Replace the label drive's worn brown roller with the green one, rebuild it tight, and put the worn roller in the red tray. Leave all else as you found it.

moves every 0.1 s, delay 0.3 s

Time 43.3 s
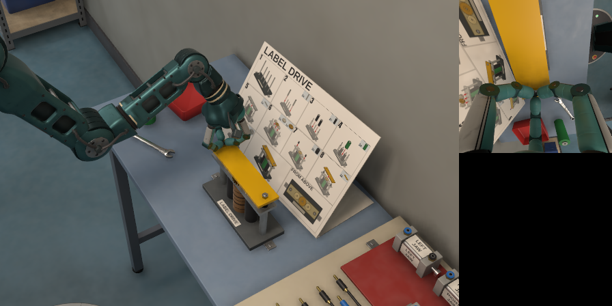C546 R497770517499600500408499539008t500488636i510506636m489506637e429728487

R501499500500502500500
R500499500
R500501500500504500500
R499510501500525500500
R500516501500539500500
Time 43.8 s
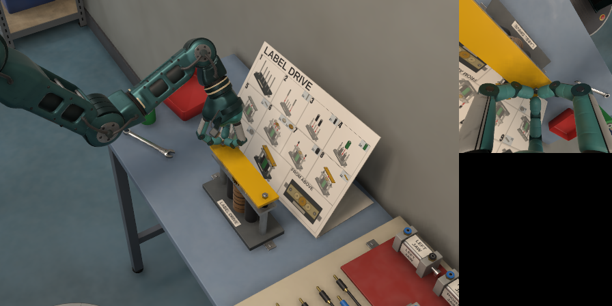C546 R498769517500600500426501567009t500487636i511506637m489506637e432725491

R501513500500509500500
R500509500500467501500t500498503
R499507500500443501500t500497505
R499507500500437501500t500496506i498499500
R499507500500436501500t500495507
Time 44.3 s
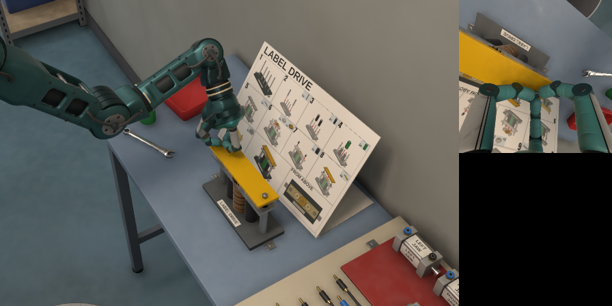C546 R498772517501600500434500575009t500490632i512507637m488507637e433724492

R499505500500445500500m501499500
R500498500500486500500t500494508
R500491499500532500500t500494508i498499499
R501492500500556500500t500494507
R501497501500561500500t500499501i500500499
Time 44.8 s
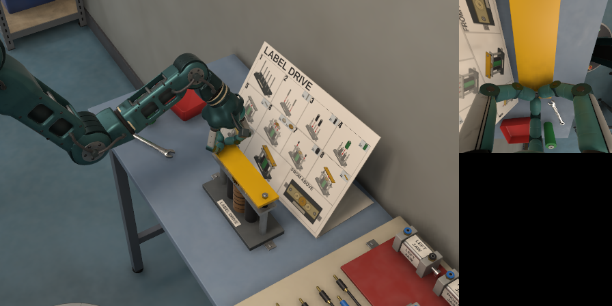C546 R497771517500600500400500500008t500489635i511507637m489507637e426731483

R501507501499562500500t500502497i501500500
R501514499499554500500t500503496
R500511499499512499500t500503497
R500508500500467500500t500502498
R500507500500443501500i502501505
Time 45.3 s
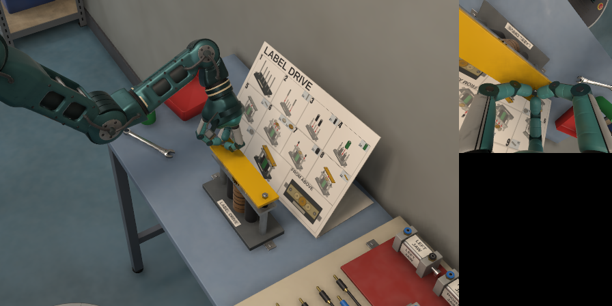C546 R497772517500600500449500586009t500486638i510506633m489506637e436722493

R500507500500437500500t500502498i503502506
R500507500500436500500i504502507
R501505500500445499500i504502508
R501498500500487499500i505503508
R501491500500531500500i505503509
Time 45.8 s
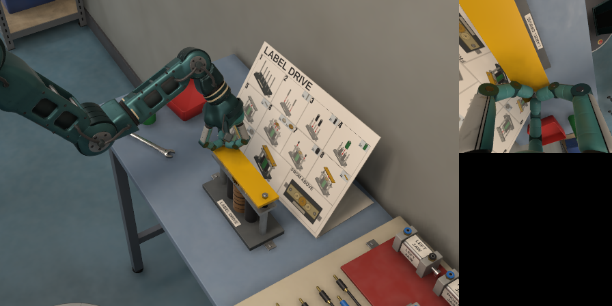C546 R497772517499600500402499517008t500486637i509505632m489506637e427730485

R501492501500555500500i506503507m500500499
R501496501500562499500i501501501
R500507500500562499500t500499501i498499497
R501514499499554499500i497498495
R501511500499512500500
